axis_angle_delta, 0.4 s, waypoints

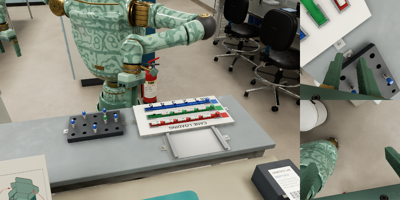R 319 -431 966, 0 0 -100, 0 -100 0, 110. L 449 345 941, 28 6 -96, 94 -20 26, 24. Base. Camera 1077 692 1457, -75 -32 -57, -39 92 0

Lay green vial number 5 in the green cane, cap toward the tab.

right position: 0.0 0.0 0.0; rotation: 0.99 0.15 -0.02 0.1
left position: 4.1 -6.5 -0.6; rotation: 0.80 -0.08 -0.59 26.5
base: 0.0 0.0 0.0
